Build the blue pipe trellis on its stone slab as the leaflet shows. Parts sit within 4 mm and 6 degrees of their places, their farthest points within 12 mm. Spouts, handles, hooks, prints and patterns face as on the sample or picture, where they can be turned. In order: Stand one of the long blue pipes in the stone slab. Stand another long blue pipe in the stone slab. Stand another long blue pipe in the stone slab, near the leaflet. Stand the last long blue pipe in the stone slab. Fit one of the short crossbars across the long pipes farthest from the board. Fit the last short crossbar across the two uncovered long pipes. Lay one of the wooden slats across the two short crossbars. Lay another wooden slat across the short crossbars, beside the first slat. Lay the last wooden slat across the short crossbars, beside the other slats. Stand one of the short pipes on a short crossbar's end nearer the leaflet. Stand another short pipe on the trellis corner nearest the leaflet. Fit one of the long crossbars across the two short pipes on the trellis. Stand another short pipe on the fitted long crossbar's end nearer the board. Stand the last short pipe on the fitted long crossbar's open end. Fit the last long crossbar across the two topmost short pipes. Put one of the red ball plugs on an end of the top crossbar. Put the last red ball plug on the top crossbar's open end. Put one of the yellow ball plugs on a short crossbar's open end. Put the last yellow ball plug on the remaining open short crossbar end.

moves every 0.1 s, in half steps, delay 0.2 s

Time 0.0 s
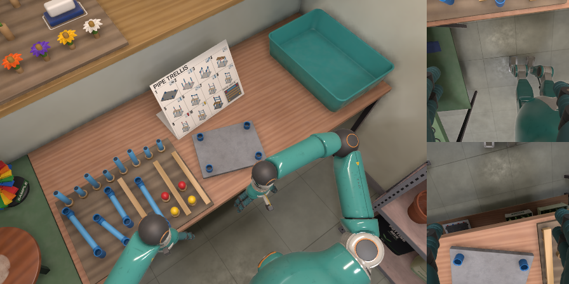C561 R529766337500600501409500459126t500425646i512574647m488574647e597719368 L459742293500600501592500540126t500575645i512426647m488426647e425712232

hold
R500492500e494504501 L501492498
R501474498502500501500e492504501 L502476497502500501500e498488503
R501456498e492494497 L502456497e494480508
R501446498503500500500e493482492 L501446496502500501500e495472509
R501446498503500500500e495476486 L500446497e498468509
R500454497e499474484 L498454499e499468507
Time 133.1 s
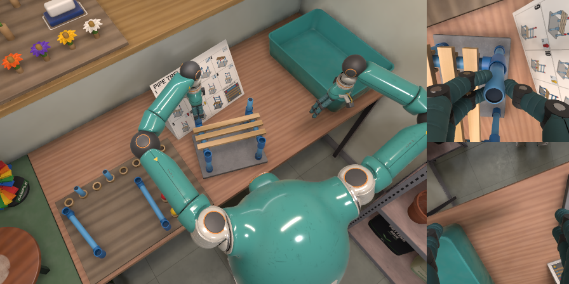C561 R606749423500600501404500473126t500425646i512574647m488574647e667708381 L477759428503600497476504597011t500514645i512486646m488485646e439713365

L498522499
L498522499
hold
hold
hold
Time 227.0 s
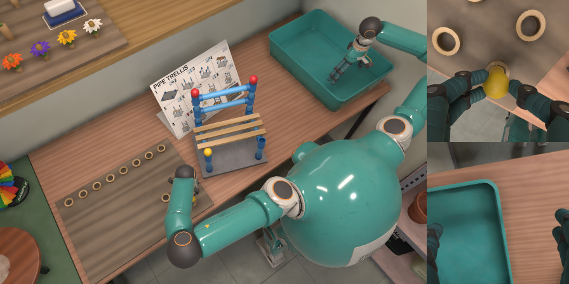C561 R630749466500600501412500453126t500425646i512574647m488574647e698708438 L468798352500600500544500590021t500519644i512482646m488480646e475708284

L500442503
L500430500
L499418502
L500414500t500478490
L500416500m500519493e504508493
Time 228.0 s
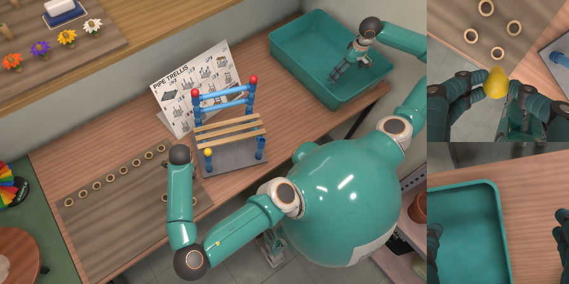C561 R630749466500600501412500453126t500425646i512574647m488574647e698708438 L468762352499600500544500590021t500519644i512482646m488480646e478710278

L502494501501500498500
L500500500t500479491
hold
L500502500 B499501501
B490503508
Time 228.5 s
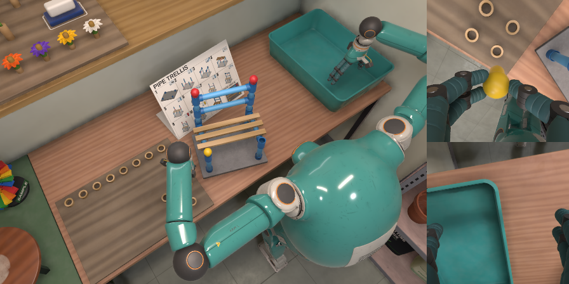C561 R630749466500600501412500453126t500425646i512574647m488574647e698708438 L469759352500600500544500590021t500519644i512482646m488480646e478710278

B476506521
B464509532
B461509534
B468508527
B483504514
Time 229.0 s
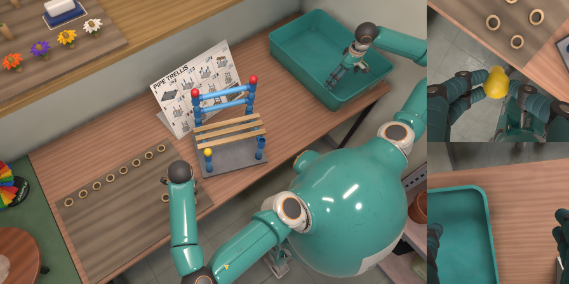C561 R623749454500600501416500446126t500425646i512574647m488574647e693708433 L472759328500600501537499593021t500519645i512482646m488480646e487710255

hold
hold
hold
hold
hold
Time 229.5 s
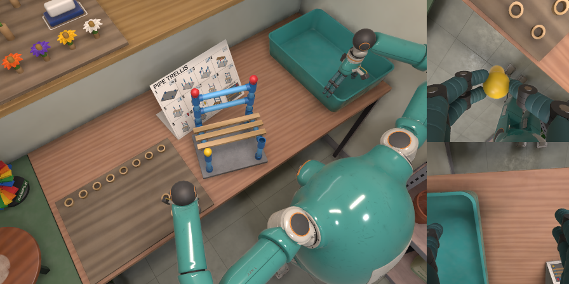C561 R621750452500600500417500444126t500425646i512574647m488574647e692708431 L473760322500600500534500594021t500519645i512482646m488480646e491710249

hold
hold
hold
hold
L515498516
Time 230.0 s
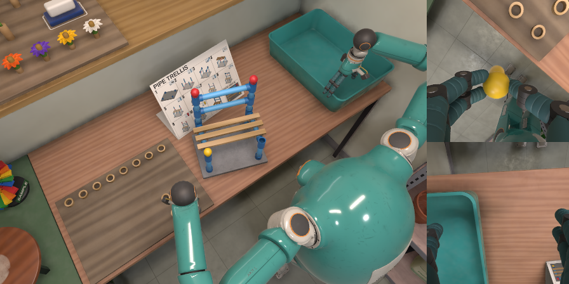C561 R622749452500600500417500444126t500425646i512574647m488574647e692708431 L473760321500600500534500594021t500519645i512482646m488480646e491710249

L531498537
L546496556500502500500
L554494567500504500500
L563494575
L566494581500502500500
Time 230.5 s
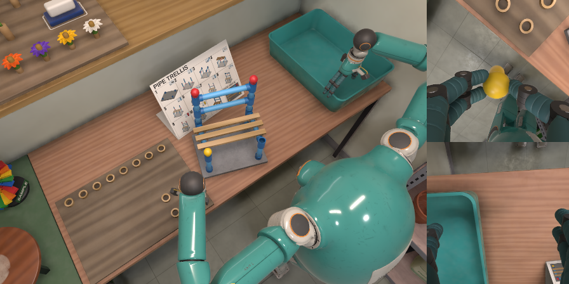C561 R622749451500600500417500444126t500425646i512574647m488574647e692708431 L482759332500600500536500593021t500519645i512482646m488480646e485707257

L566494581500502500500
L566494581500502500500
L569494581500504500500e476468607
L569494581e485466608
L566494581e497466612
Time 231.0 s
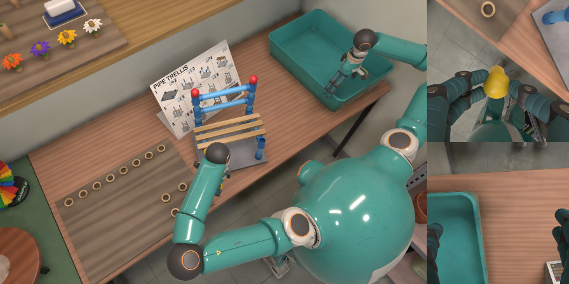C561 R622749451500600501417500444126t500425646i512574647m488574647e692708431 L501757354500600499538501592021t500519645i512482646m488480646e475699284

L566494581501502499500e504474613
L566492581501504499500
L567496579500504500500
L566494581
L566494581501502501500e537482602
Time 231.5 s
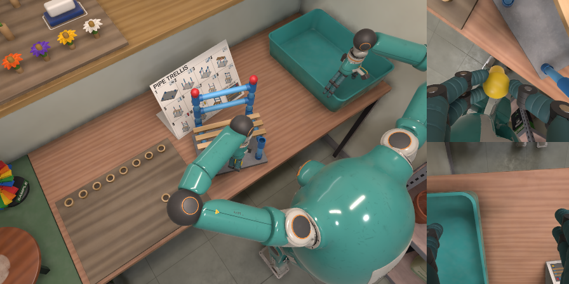C561 R622749451500600501417500444126t500425646i512574647m488574647e692708431 L519756375500600499541501591021t500519645i512482646m488480646e476692315

L566494581e541486595
L566496578501504499500e547492593
L558506569e542500578
L544514554e536506562
L529516538501502501500e527504541
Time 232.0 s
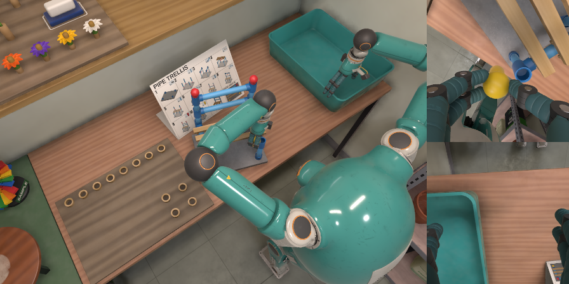C561 R622750451500600500417500444126t500425646i512574647m488574647e692709431 L537755396500600498543501590021t500519645i512482646m488480646e488690341

L517522522
L509514510
L503506503501500499500
hold
L499498499
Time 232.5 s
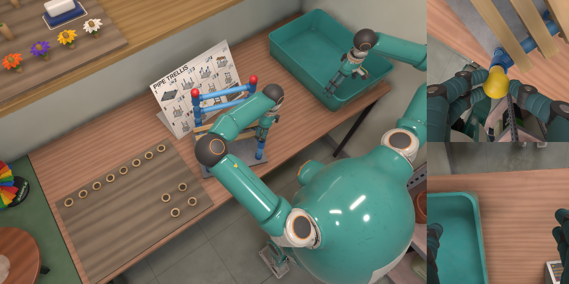C561 R622749451500600500417500444126t500425646i512574647m488574647e692708431 L542759402500600499544501590021t500519645i512482646m488480646e492691348

hold
Lt500480492i500516494
L500504500500500497500
L503510500499500493500
L503516500499500493500
L500518500
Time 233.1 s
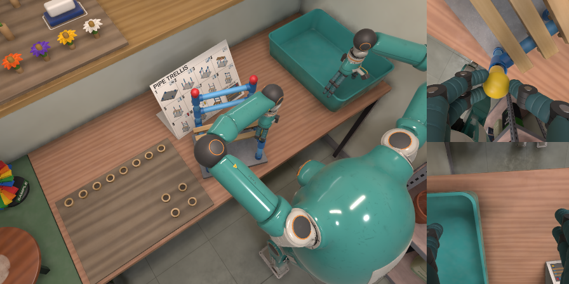C561 R622749451499600500417500444126t500425646i512574647m488574647e692708431 L542759402501600499544500590021t500520645i512482646m488480646e491692348

L499520499i500515494m500517493
L500526500t500480492
L500524500t500481492i500514495
Lt500480492
Lt500479491i500515495m500518494
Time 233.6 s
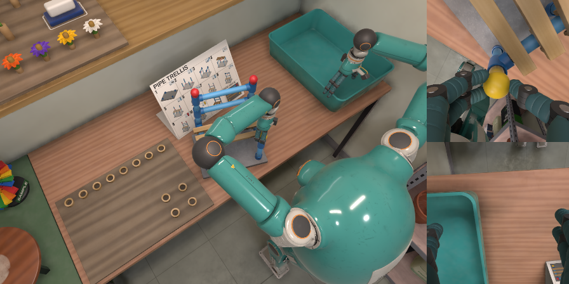C561 R622749451499600501417500444126t500425646i512574647m488574647e692708431 L543764402504600499544499590021t500520645i512482646m488480646e490695349

hold
hold
L500512497
L500518497
L500522497
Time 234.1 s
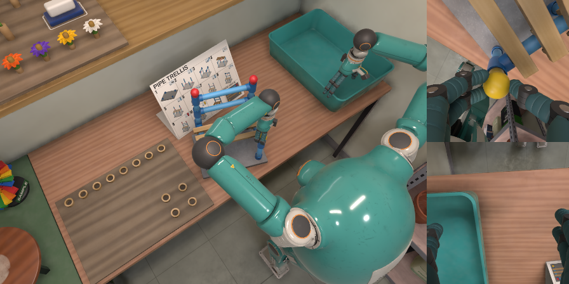C561 R622749451500600500417500444126t500425646i512574647m488574647e692708431 L542765402504600499543499590021t500520645i512482646m488480646e490695349

L500522497
hold
hold
L499514499
hold
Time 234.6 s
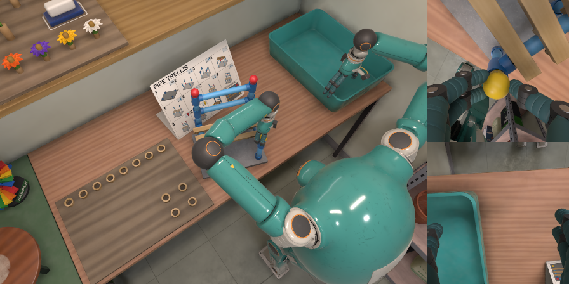C561 R622749451500600500417500444126t500425646i512574647m488574647e692708431 L543768402504600500544499590021t500520645i512482646m488480646e489696349

L499512499t500484494i500512496m500514495
L499506499t500494498i500504499m500505499
L500500500t500501500i500499500m500499500
L499500501t500502500i500498500m500498500
Lt500503500i500497500m500497500
Lt500504500i500496500m500496500
L500498500t500511500i500487500m500488500
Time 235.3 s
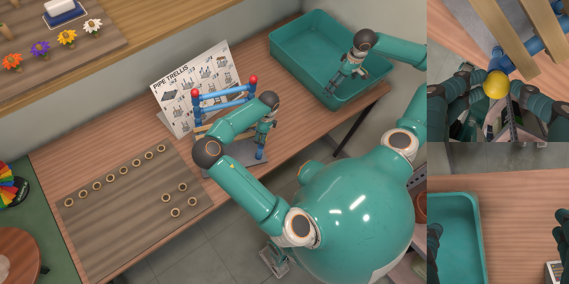C561 R622749451499600500417500444126t500425646i512574647m488574647e692708431 L542767402504600499544499590027t500523645i512480646m488477646e489696349

L500486500m500491500
L500470500i500492500
L500456500
L503446500
L510434499e512466489
